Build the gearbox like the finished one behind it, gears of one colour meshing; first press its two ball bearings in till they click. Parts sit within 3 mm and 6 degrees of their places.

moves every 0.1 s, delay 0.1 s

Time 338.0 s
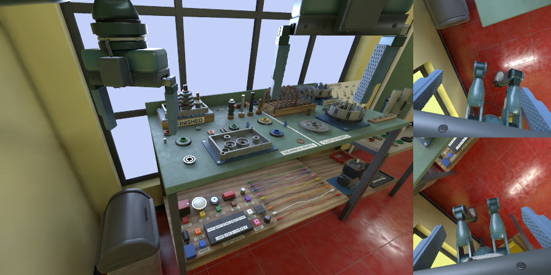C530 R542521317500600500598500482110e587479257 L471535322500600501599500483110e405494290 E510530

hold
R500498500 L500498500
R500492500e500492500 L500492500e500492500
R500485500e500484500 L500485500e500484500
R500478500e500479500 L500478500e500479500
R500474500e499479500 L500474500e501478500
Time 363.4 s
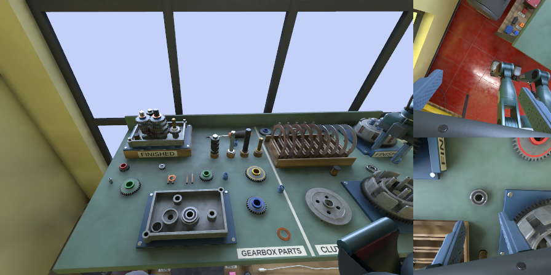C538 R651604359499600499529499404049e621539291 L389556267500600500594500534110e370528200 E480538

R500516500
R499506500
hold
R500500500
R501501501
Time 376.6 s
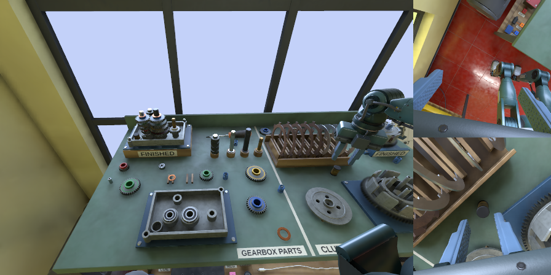C538 R615605355500600499588500453036e625541282 L389556267500600500594500534110e370528200 E480538

hold
R500500500500496500500
R500501500500492500500
R500503500500489500500
R500504500500486500500
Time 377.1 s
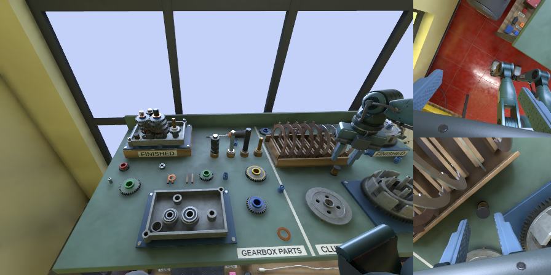C538 R615606356500600500592500460036e625541281 L389556267500600500594500534110e370528200 E480538

R501504499500484500500
R501503500500483500500
R500504500500483500500
R500505500500485500500
R501510500500490500500
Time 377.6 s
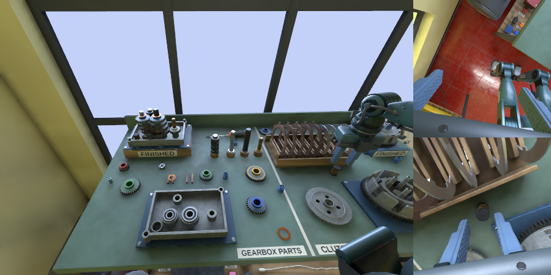C538 R615608355500600500599500488036e625541282 L389556267500600500594500534110e370528200 E480538

R501515500500495500500
R500515500
R500511500
R500506500
hold
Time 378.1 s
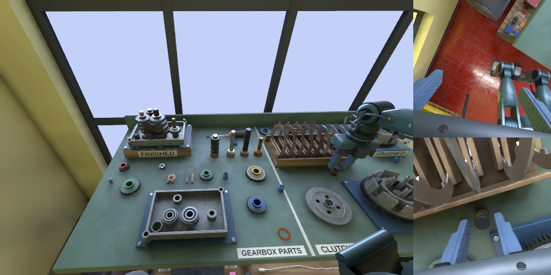C538 R615614355500600500600500495036e625541283 L389556267500600500594500534110e370528200 E480538

hold
R499499500500500500464
hold
R500500500
hold
